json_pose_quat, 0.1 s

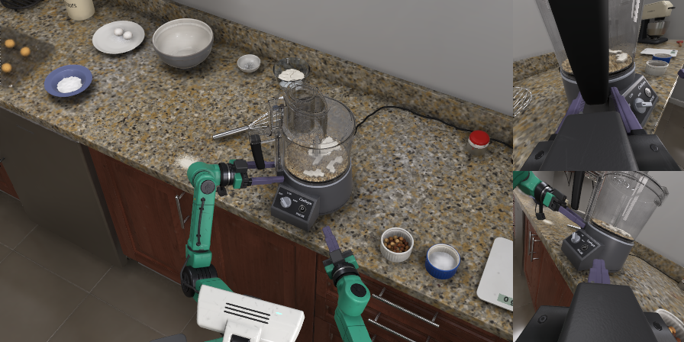R 365 384 94, 2 100 -9, 95 1 31, 0. L 284 615 113, 97 0 -23, 0 -100 0, 48. Camera -26 -650 1611, 13 65 -75, 97 -24 -4
{"right": {"position": [0.365, 0.384, 0.094], "rotation": [0.391, -0.439, -0.595, -0.548], "gripper": 0.000}, "left": {"position": [0.284, 0.615, 0.113], "rotation": [0.001, -0.786, -0.001, -0.619], "gripper": 0.048}}

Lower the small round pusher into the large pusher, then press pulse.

{"right": {"gripper": 0.001}, "left": {"position": [0.285, 0.615, 0.114], "rotation": [0.003, -0.783, 0.000, -0.622], "gripper": 0.008}}
